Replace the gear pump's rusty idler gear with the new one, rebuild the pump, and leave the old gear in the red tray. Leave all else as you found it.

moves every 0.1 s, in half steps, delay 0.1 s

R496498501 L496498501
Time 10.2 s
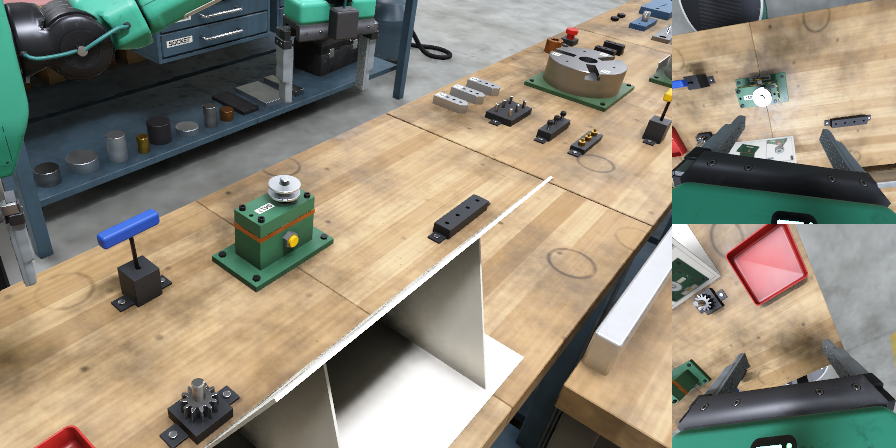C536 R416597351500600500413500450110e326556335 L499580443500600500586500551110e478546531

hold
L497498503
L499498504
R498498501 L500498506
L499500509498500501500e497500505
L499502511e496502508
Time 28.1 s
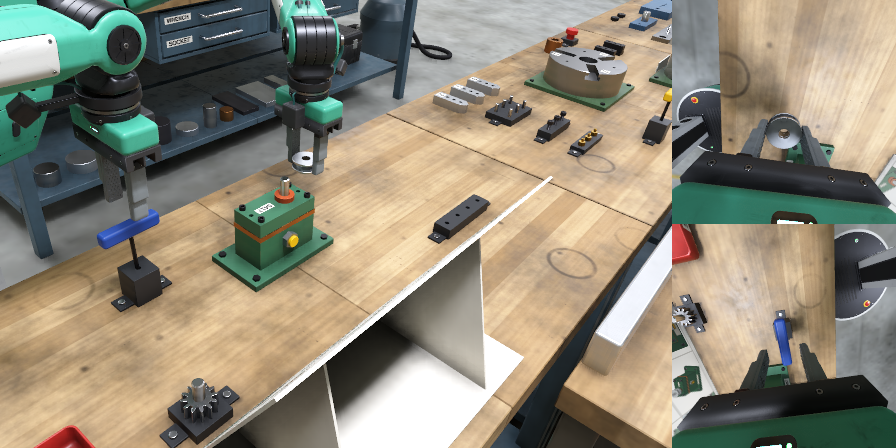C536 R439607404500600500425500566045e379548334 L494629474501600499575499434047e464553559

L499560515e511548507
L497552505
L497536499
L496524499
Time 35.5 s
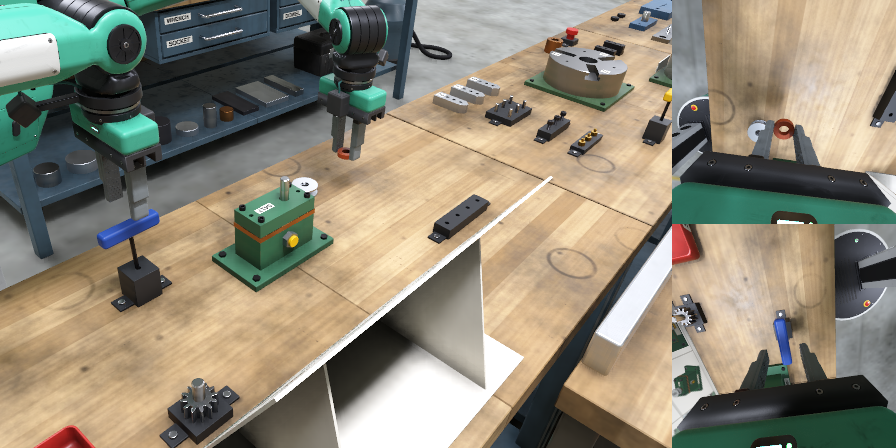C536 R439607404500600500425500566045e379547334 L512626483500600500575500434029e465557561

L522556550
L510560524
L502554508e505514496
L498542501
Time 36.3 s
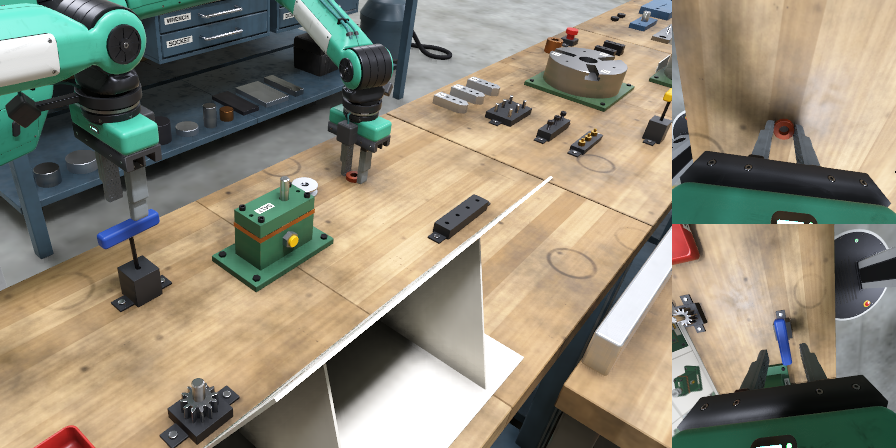C536 R439607404500600500425500566045e379548334 L517643493500600500575500434029e464566566

hold
L498502501500500500521
hold
hold
L497498499
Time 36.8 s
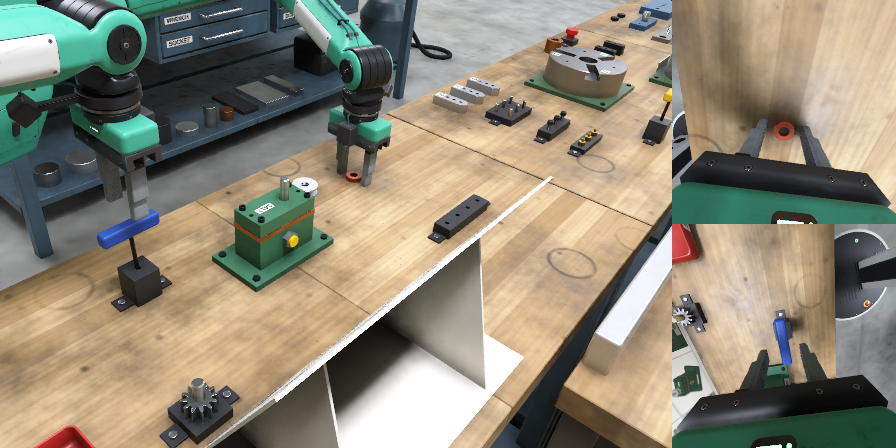C536 R439607404500600500425500566045e379548334 L517644493500600500575500434050e464566566

R496506499499500498500 L497490499
R495522497501500496500 L497472499
R495540497501502496500 L497448499
R496558499501502496500 L497428499
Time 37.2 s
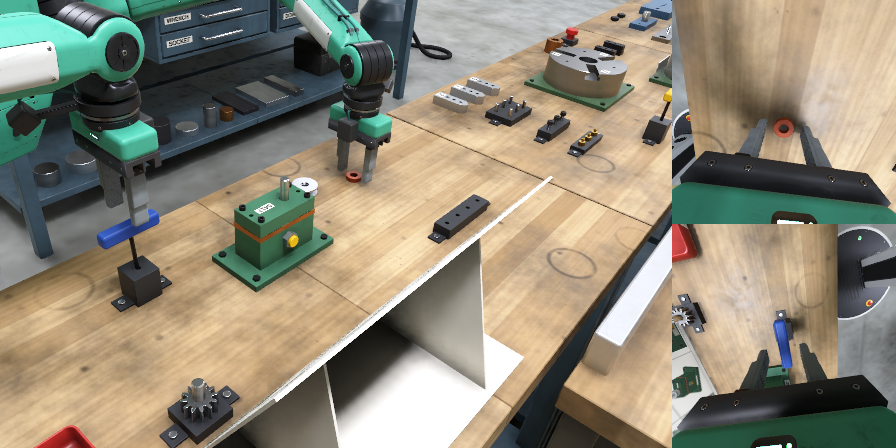C536 R439610404502600500425501566045e378549333 L517641493500600500575500434050e464565567

R498568501 L497428499e495472497
R500568500501500497500 L497442499e495474497
R500558500 L497462499e499488496
R497542499
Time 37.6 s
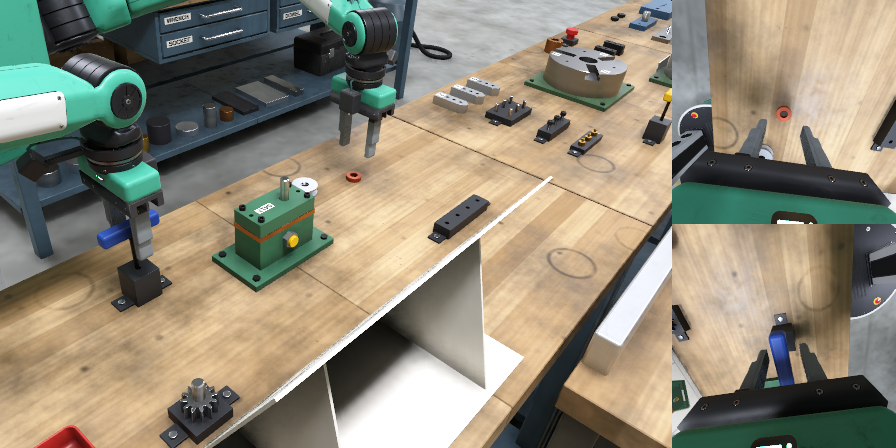C536 R439624404503600500426502567045e380555332 L517628493500600500575500434050e462561568

R498526501
hold
hold
hold
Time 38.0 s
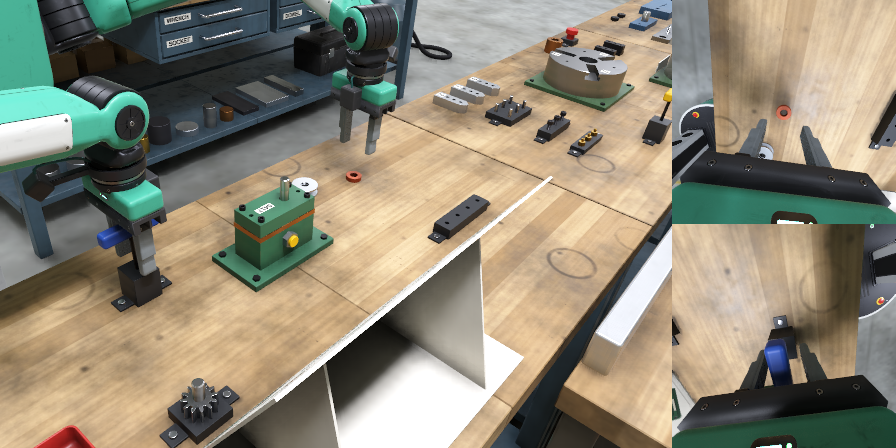C536 R439629404503600501426502567045e381559332 L517627493500600500575500434050e462560568

hold
hold
L497496499
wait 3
R497500499500500500460
R497500499500500500460
R497498499500500500464
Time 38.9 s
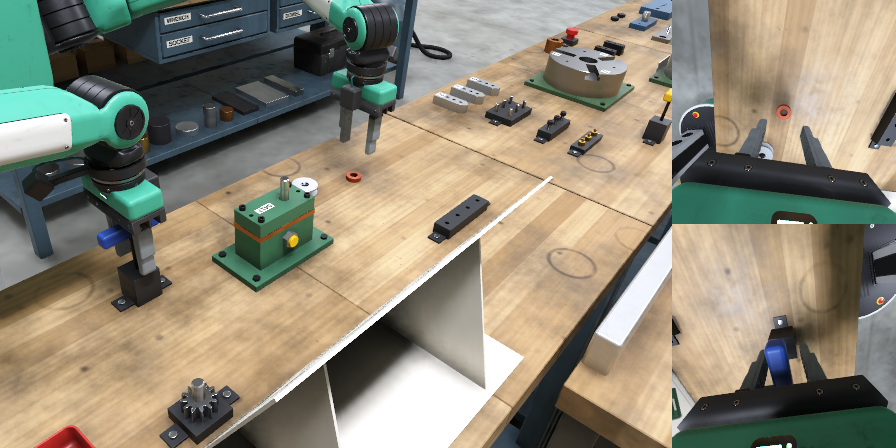C536 R439629404503600501426502567035e381559332 L517627493500600500575500434050e462560568

hold
hold
hold
R498490501
R498474501499500504500
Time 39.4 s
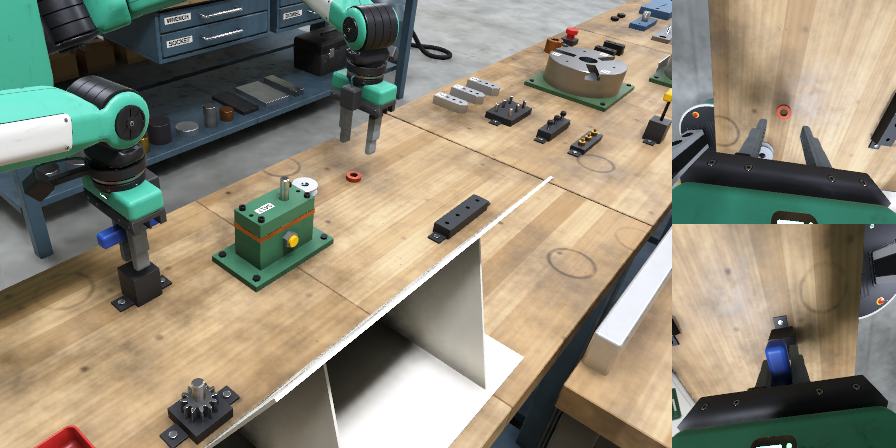C536 R439629404503600501426502567017e381559332 L517627493500600500575500434050e462560568

R498452501498516507500
R500432500499544503500e495456512 L496498499
R500418500500566500500e487444512
R503414503500578500500e488442516
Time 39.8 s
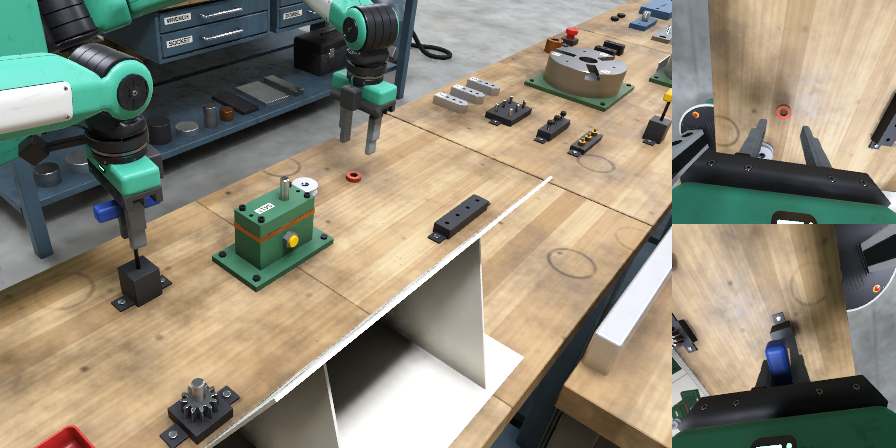C536 R439618405501600500441501581017e381553333 L517627493500600500575500434050e462560568

R516426510500586500500e501448529
R533450523500588500500
R546468534500588500500
R554478537500586500500
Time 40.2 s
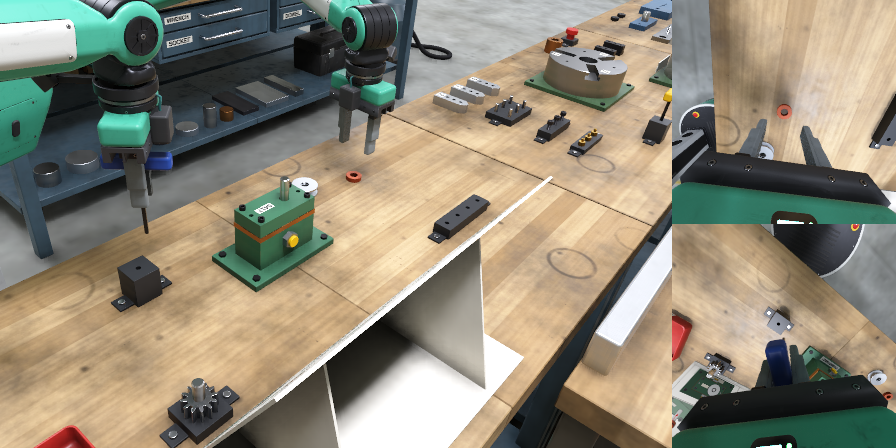C536 R444604408500600500500500600017e381542339 L516627493500600500575500434050e462560568

R556482537500588500500
R556484539499590498500
R554484539499588498500e536474566 L497496499
R554484539499588498500e534476569
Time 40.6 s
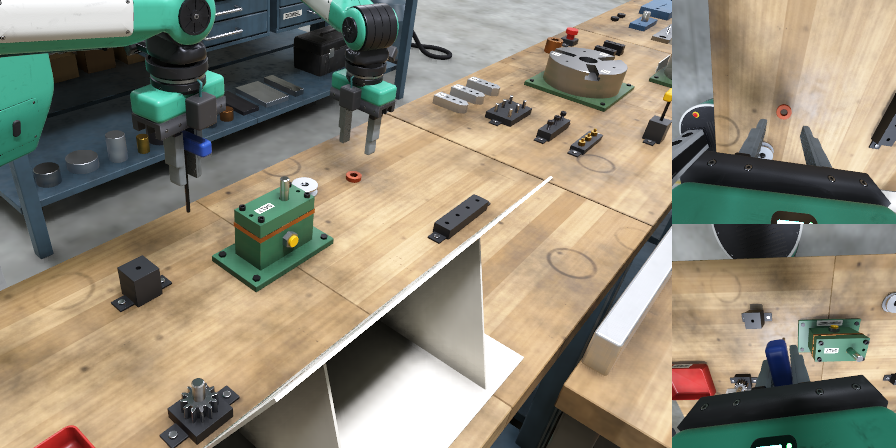C536 R457601416500600500561500579017e389536351 L517627493500600500575500434050e462560568

R554482537499586498500e533482569
R551484534499580498500e530488568
R543486528500568500500
R529488520500550500500
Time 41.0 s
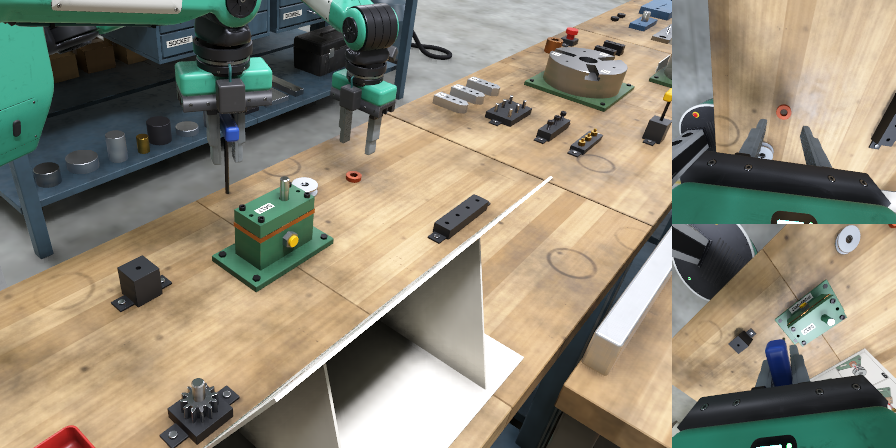C536 R469598424500600499595500530017e395531366 L517627493500600500575500434050e462560568

R514492512501530497500
R504496505
hold
hold
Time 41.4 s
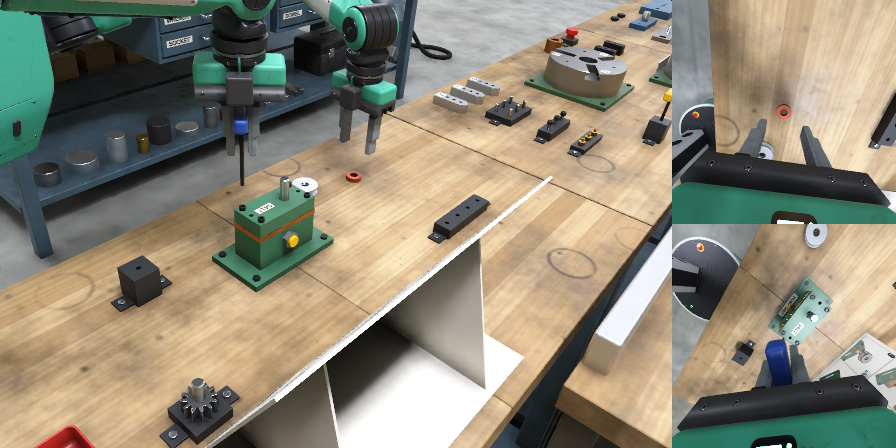C536 R472597427501600500599499511017e397530372 L517627493500600500575500434050e462560567

hold
R497498499
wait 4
R497500499500512500500
R497504499500524500500
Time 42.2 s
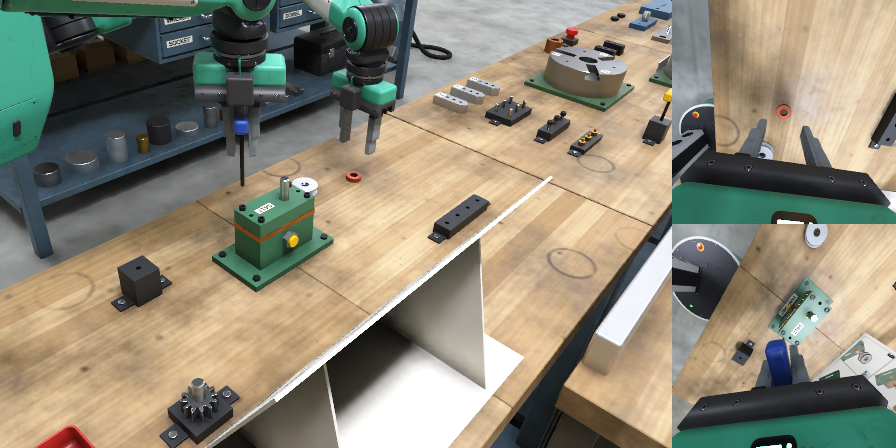C536 R472597427501600500599499511017e398530372 L517627493500600500575500434050e462560568

R496508499500538500500
R495510497500550500500
R495512497500560500500
R497512497500562500500
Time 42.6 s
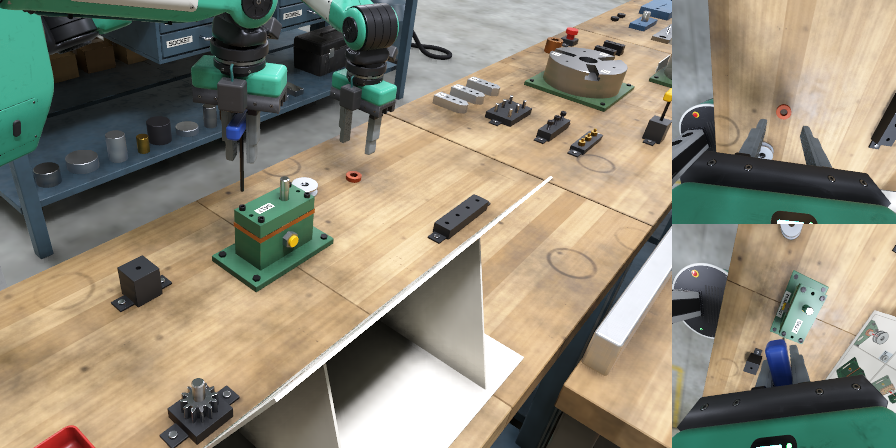C536 R472599426500600500598500480017e397529373 L517627493500600500575500434050e462560568

R497514499500560500500
R497512499500554500500
R496516499500538500500
R495518497500520500500
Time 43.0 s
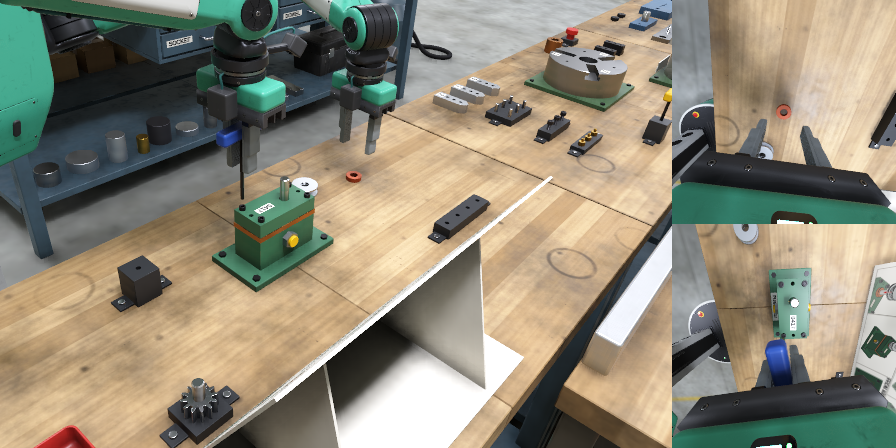C536 R472602426500600500581500442017e397527376 L517627493500600500575500434050e462560568

R496518499502508499500
R497514499
R497508499
hold
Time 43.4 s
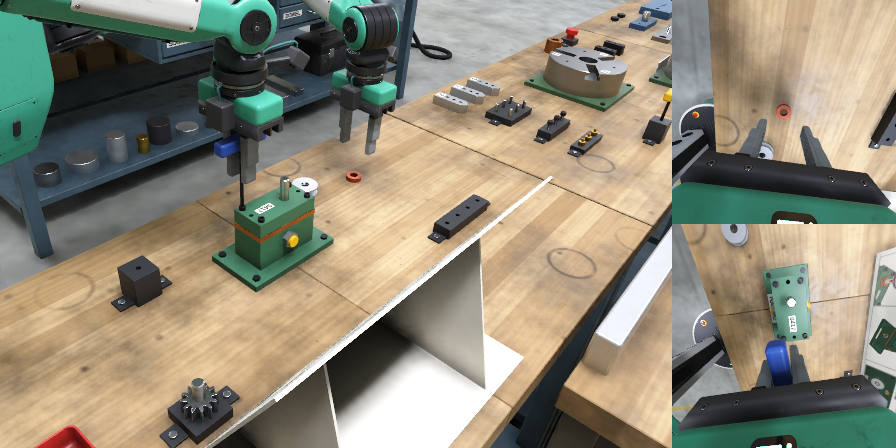C536 R472606426500600501578500437017e397527376 L517627493500600500575500434050e462560567

hold
R497502499498472501500
R497500499500442500500
R497500499500416500500
R497500499500398500500
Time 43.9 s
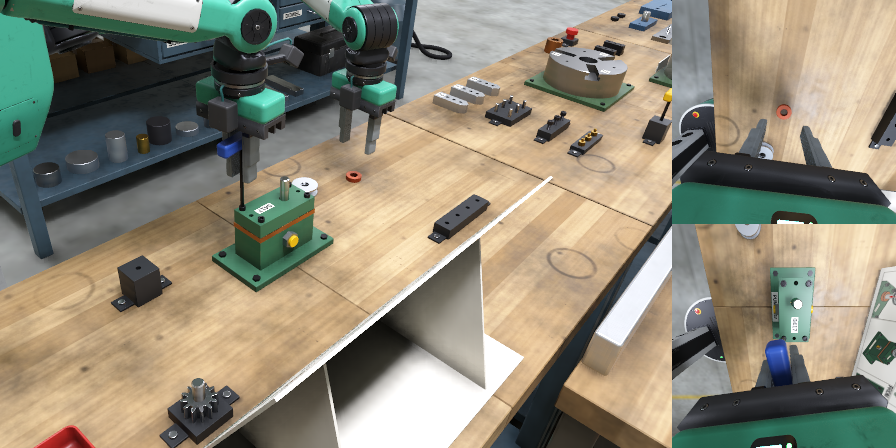C536 R472606426500600500588500453017e398529374 L517627493500600500575500434050e462560567

R497500499500390500500
R498500501502388499500
R498500501502388499500
R496500501502386499500e512532486
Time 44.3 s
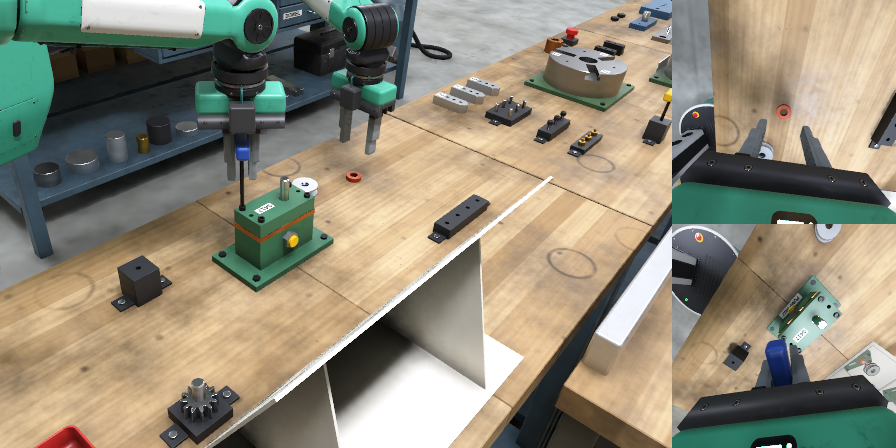C536 R472606426500600500596500528017e400536370 L517627493500600500575500434050e462560567

R496500501500388500500
R496500501500390500500
R496500499502390499500
R496500499502388499500
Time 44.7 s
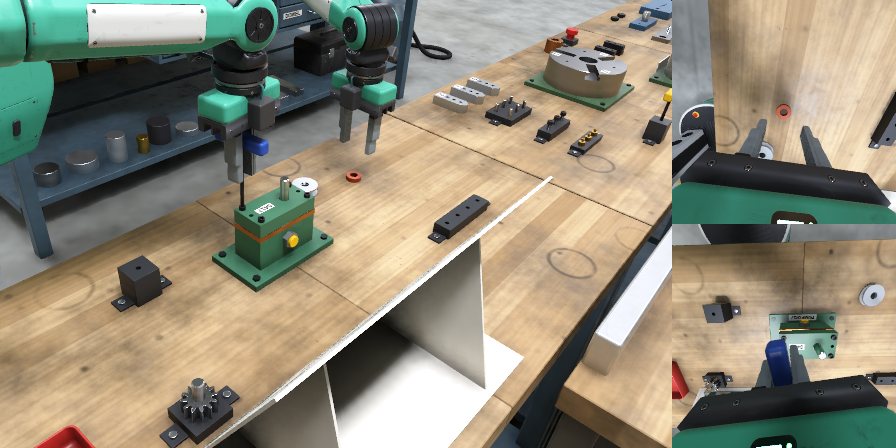C536 R472606426501600499545501589017e402541367 L517627493500600500575500434050e462560568

R496500499502386499500
R496500499501390502500
R496500499501390502500e510526497
R496500499500388500500
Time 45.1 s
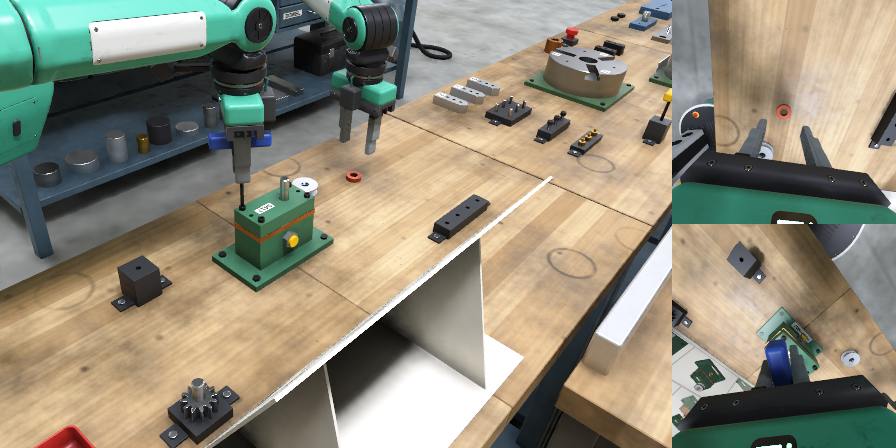C536 R472606426501600500466501594017e403548364 L517627493500600500575500434050e462560568

R496500499500388500500
R496500499500388500500
R497500499501390502500
R497500499501390502500
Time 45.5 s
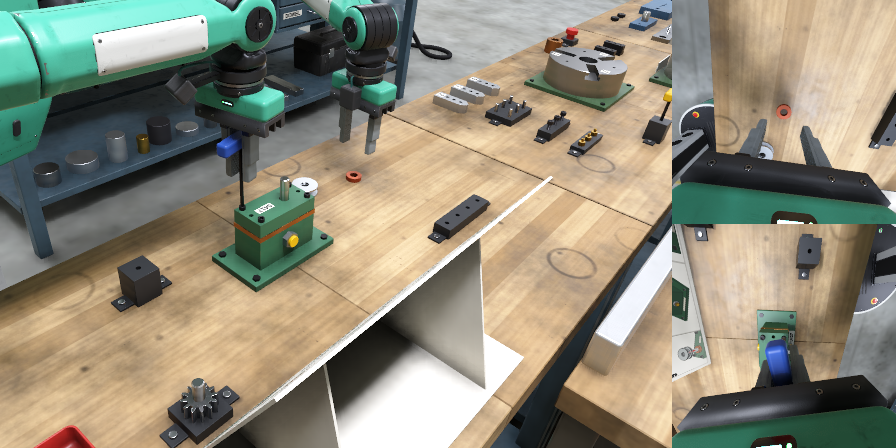C536 R472606426501600499408501539017e404552362 L517627493500600500575500434050e462560568

R497500499500388500500
R496500499502392499500e503516497
R497500499502406499500
R497498499500428500500
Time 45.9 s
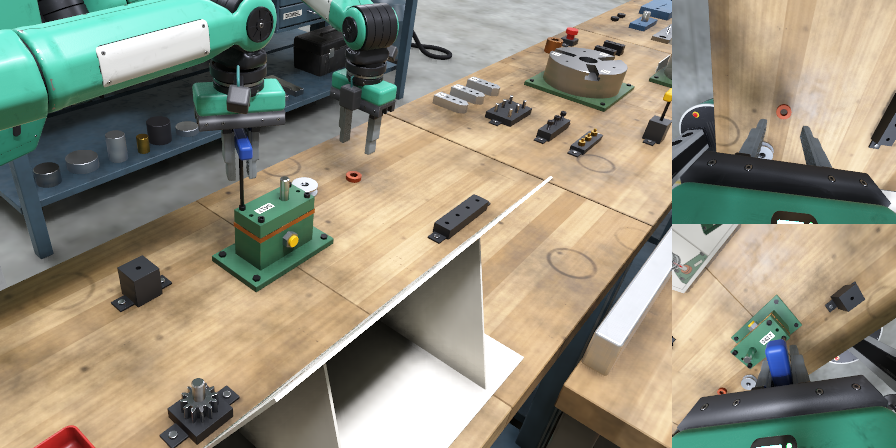C536 R472606426501600500408501460017e405556361 L517627493500600500575500434050e462560568

R497492499500460500500
R497484499500490500500
R496482499500522500500
R496490499500550500500
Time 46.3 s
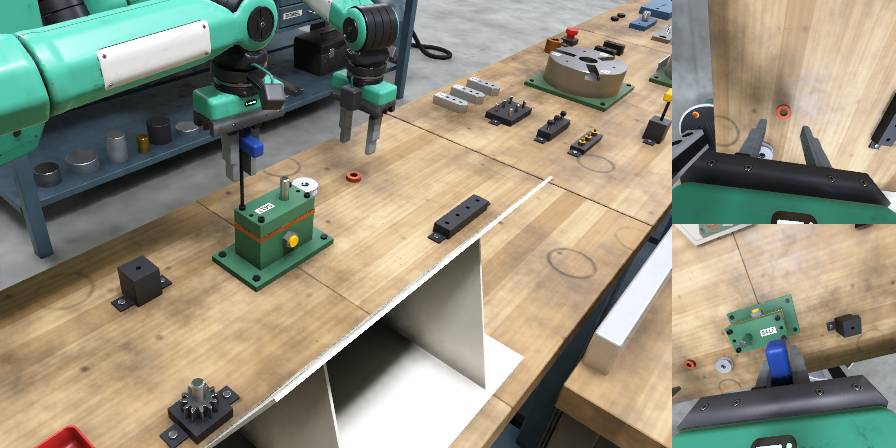C536 R472605426500600500426500433017e405557361 L517627493500600500575500434050e462560568

R497496499500578500500
R497498499500596500500
R498498501500602500500
R498498501500604500500
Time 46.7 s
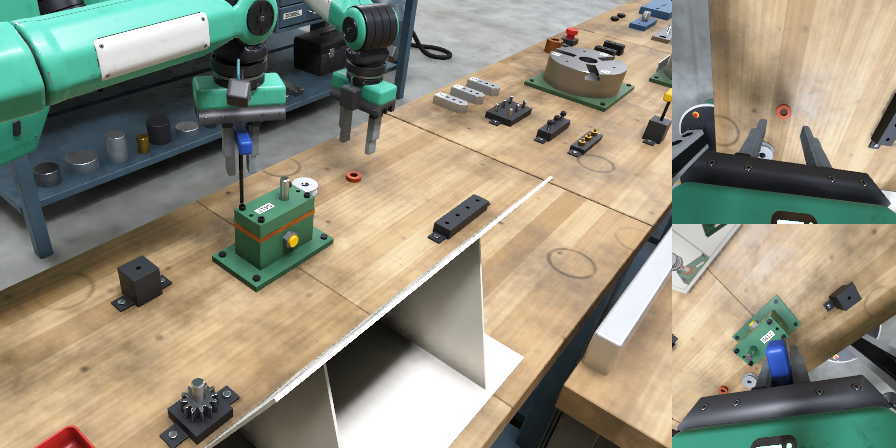C536 R472604426500600500402500479017e405554362 L517627493500600500575500434050e462560568

R497496499499602498500
R496496499499604498500e496478508
R496498499500604500500
R497498499500602500500
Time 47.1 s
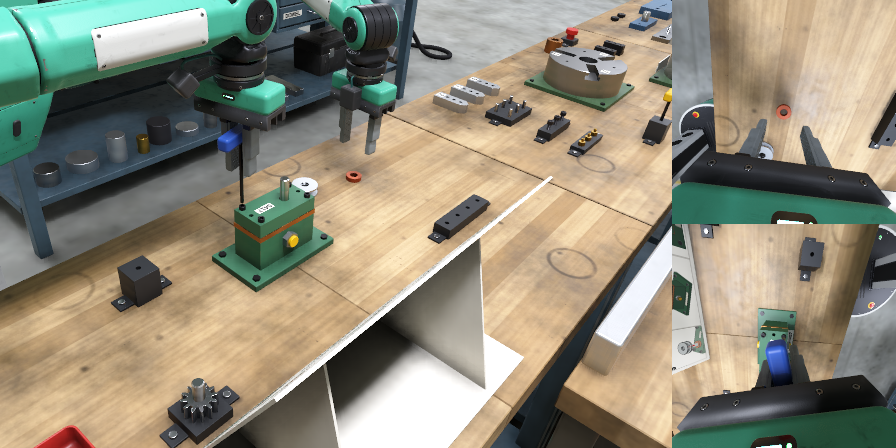C536 R472604426501600500415501553017e404550363 L517627493500600500575500434050e462560568

R499498498500604500500
R498498501500604500500e495476512
R497498499500604500500
R496498499499604498500
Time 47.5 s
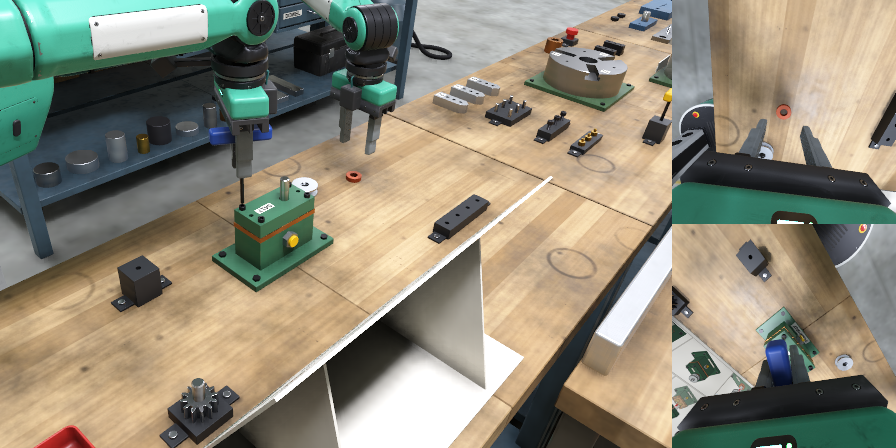C536 R472604426500600500475500597017e403545365 L517627493500600500575500434050e462560568

R497496499499604498500
R498498501500604500500
R497498499500604500500
R497498499500604500500
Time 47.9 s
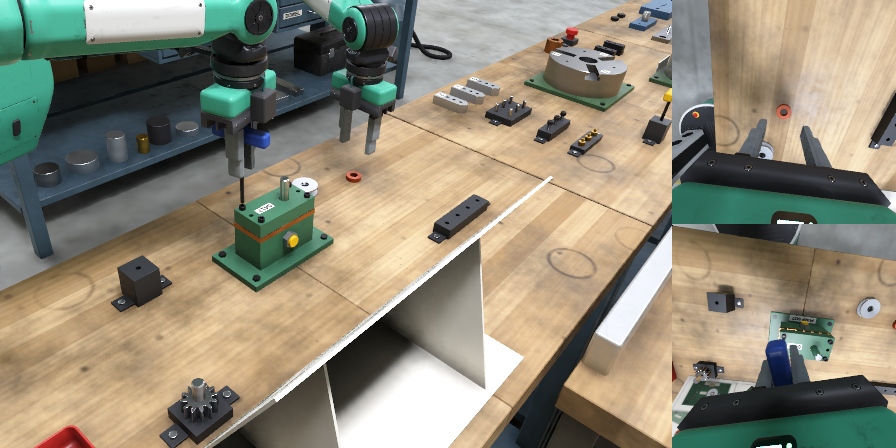C536 R472604426500600500549500587017e401540367 L517627493500600500575500434050e462560568

R497496499500604500500e492472519
R497498499500604500500
R496496499500604500500
R495498497500602500500
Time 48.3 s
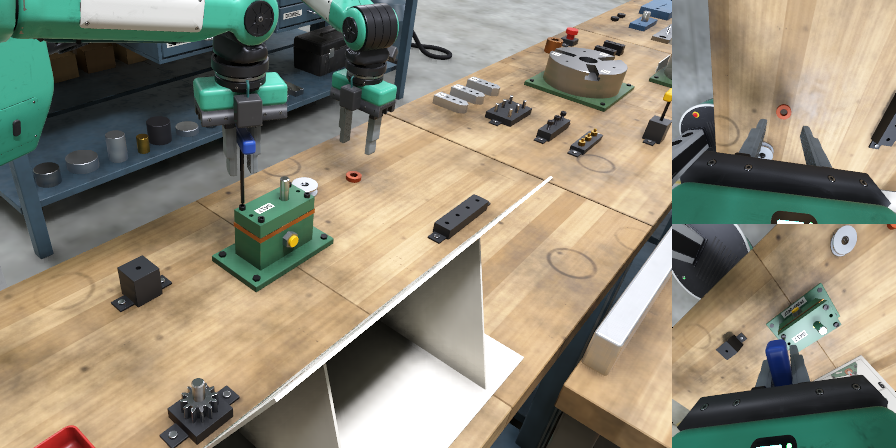C536 R472604426500600500596500528017e399534370 L517627493500600500575500434050e462560568

R497502497500588500500
R497504499500566500500
R497504499500538500500
R496504499
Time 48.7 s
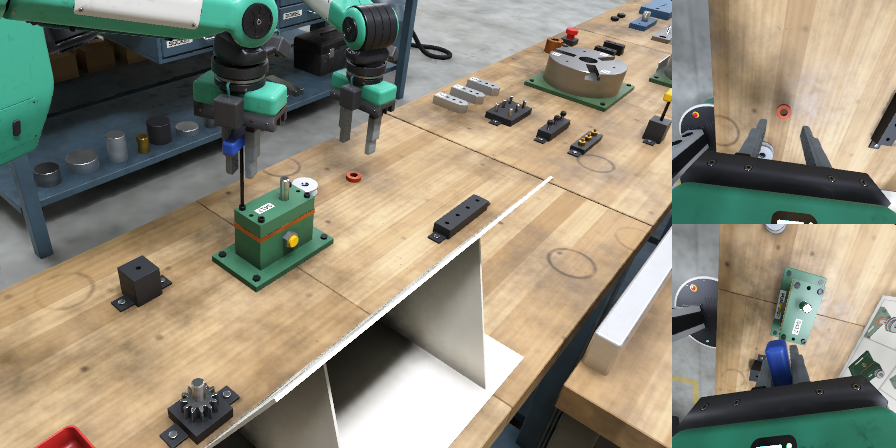C536 R472605426500600500594500466017e398529374 L517627493500600500575500434050e462560568

R496506499
R497506499
hold
hold
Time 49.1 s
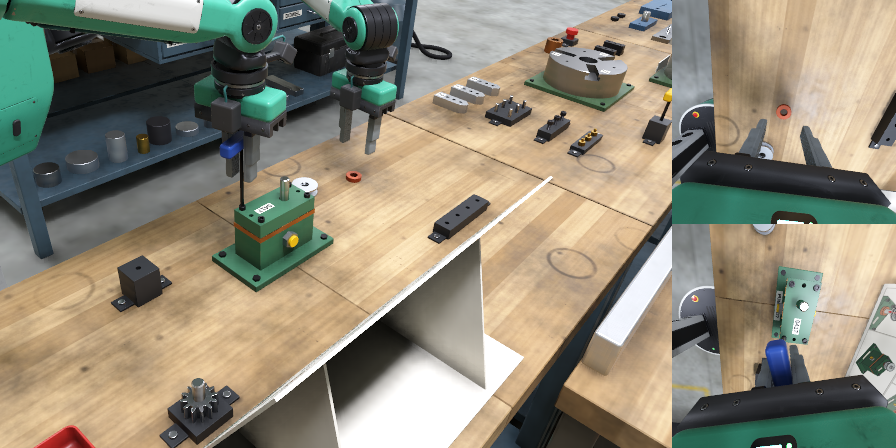C536 R472606426500600500592500460017e398529374 L517627493500600500575500434050e462560568

R497500499499474498500
R497500499499444498500
R497500499500416500500
R497500499500400500500
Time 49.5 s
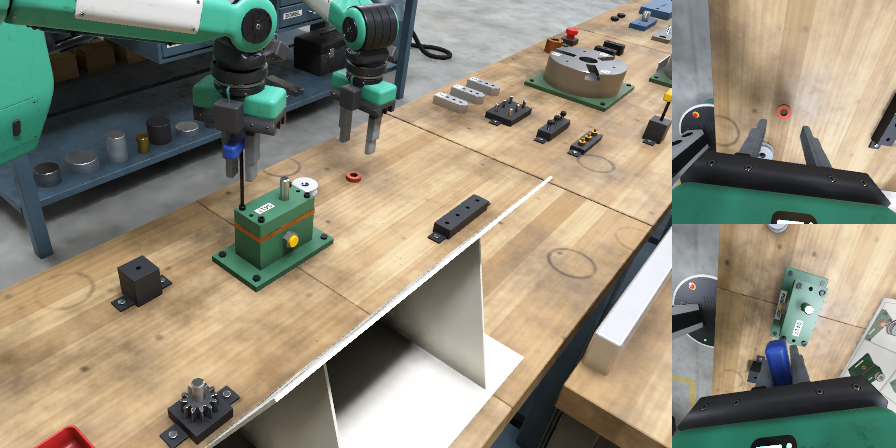C536 R472606426501600500598499479017e398531373 L517627493500600500575500434050e462560567

R497500499500392500500
R497500499502390499500
R498500501502390499500
R496500501500388500500e511532488
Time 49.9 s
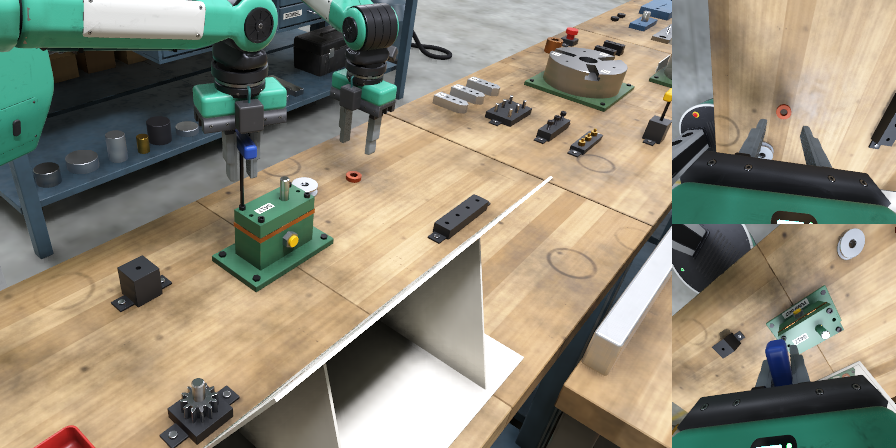C536 R472606426500600500585500552017e400538368 L517627493500600500575500434050e462560567

R496500501500390500500
R496500499502390499500
R496500499503390501500
R496500499503390501500e508528493
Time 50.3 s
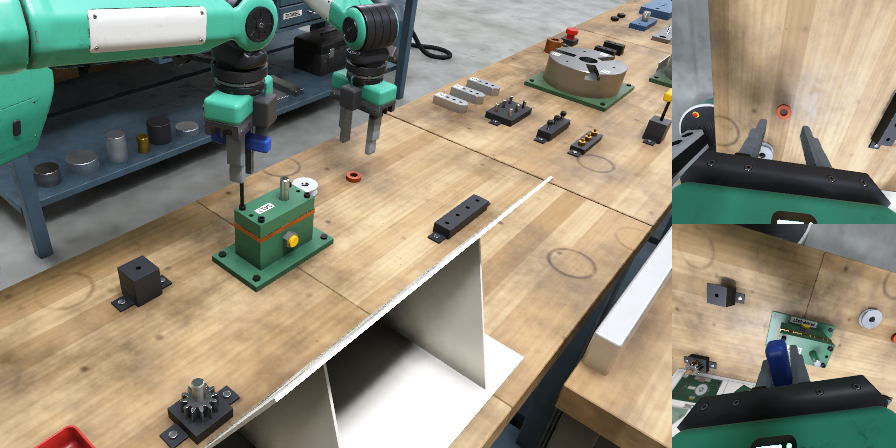C536 R472606426501600499520501598017e402543365 L517627493500600500575500434050e462560568

R496500501500390500500
R496500499500390500500
R496500499500388500500
R496500499503390501500
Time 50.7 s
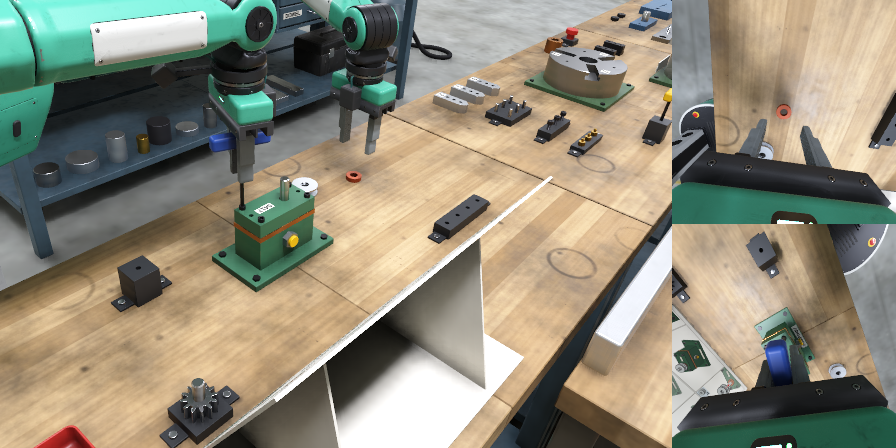C536 R472606426501600499443501582017e403548364 L517627493500600500575500434050e462560568

R496500499501390502500
R496500499500390500500
R496500499500392500500e505520496
R497498499503390501500
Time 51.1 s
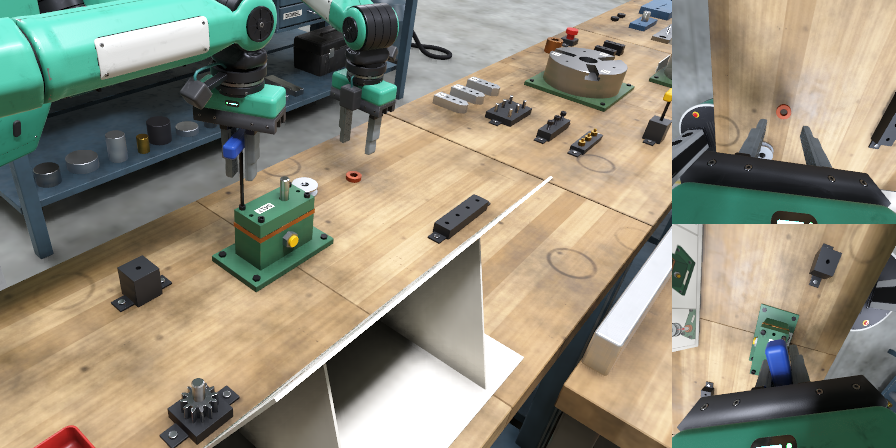C536 R472606426501600499401501515017e405554362 L517627493500600500575500434050e462560568

R497498499501390502500
R497498499500390500500
R497498499500392500500
R497498499502390499500
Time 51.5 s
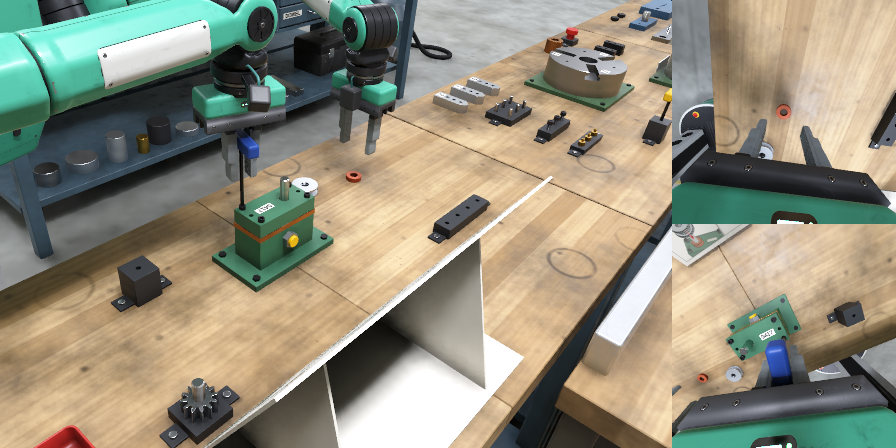C536 R472606426500600500421500439017e406557362 L517627493500600500575500434050e462560568

R497498499502390499500e504514501
R497498499500394500500
R497498499499410498500
R497498499499428498500
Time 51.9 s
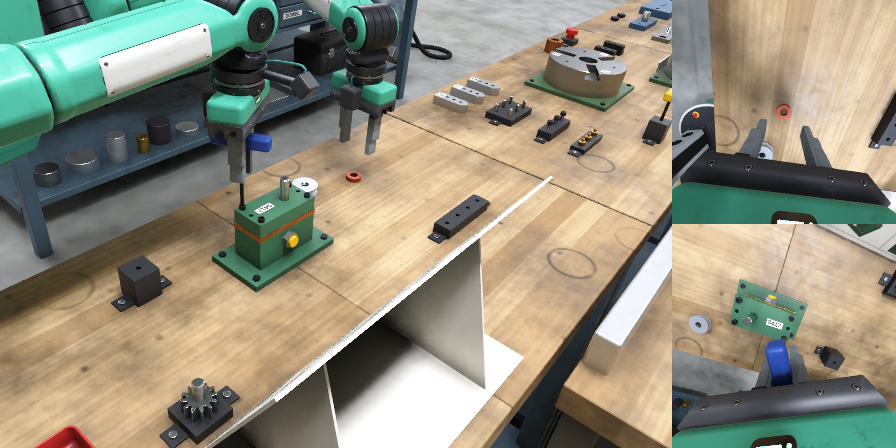C536 R472606426500600500488500401017e406560361 L517627493500600500575500434050e462560568

R497492499500460500500
R497484499500490500500
R497482499500526500500
R496490499499554498500
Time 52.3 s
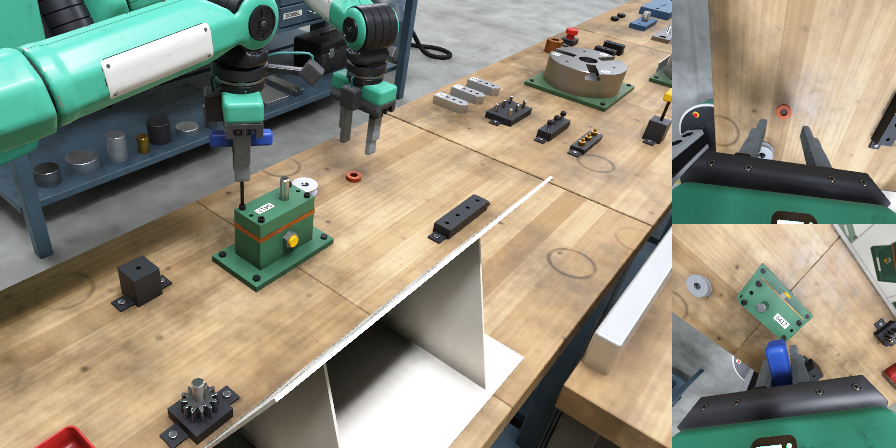C536 R472605426500600500521500402017e406561361 L517627493500600500575500434050e462560568

R496496499500582500500
R496498499500600500500
R498498501500608500500
R496498501500608500500e497482505
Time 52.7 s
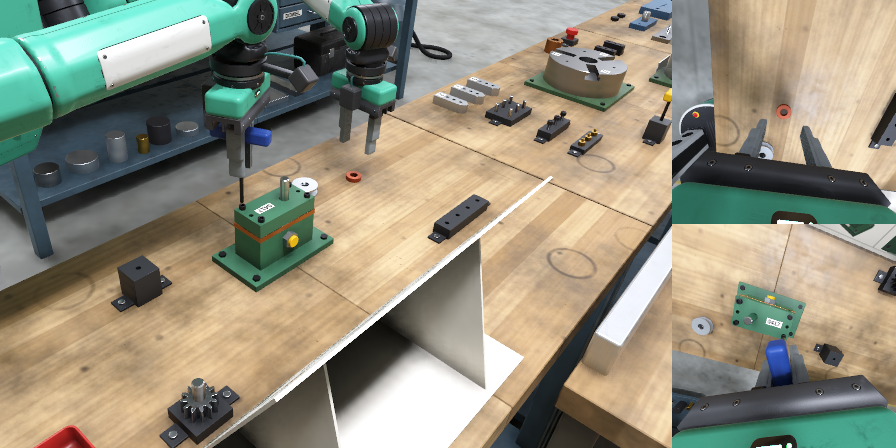C536 R472604426500600500466500406017e406559361 L517627493500600500575500434050e462560568

R496498499502610499500
R496498499502610499500
R497498499500610500500
R498498501500608500500
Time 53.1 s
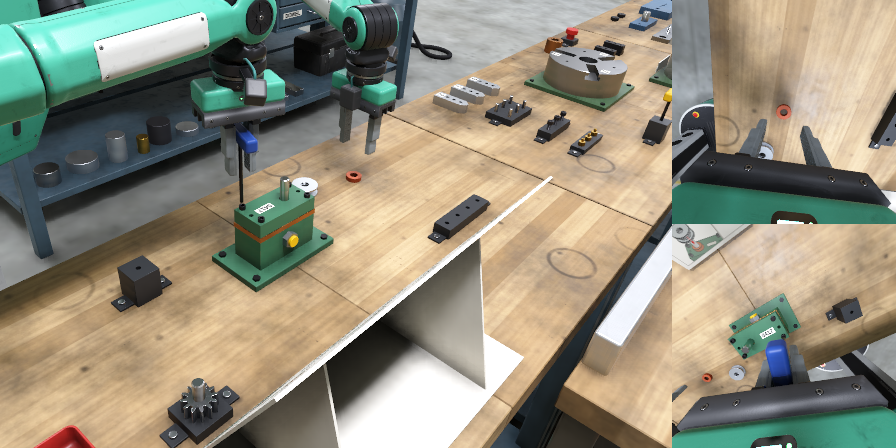C536 R472604426500600500409501459017e405555362 L517627493500600500575500434050e462560568

R498496501500610500500
R497496499500610500500e494476508
R497498499500610500500
R497498499500610500500
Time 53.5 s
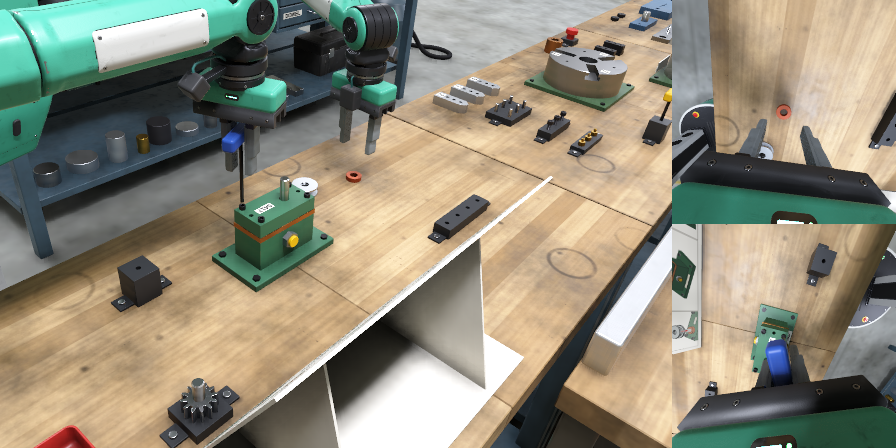C536 R472604426500600500407500538017e404551363 L517627493500600500575500434050e462560568

R497498499500610500500
R497498499499608498500
R497498499500610500500
R498496501500610500500
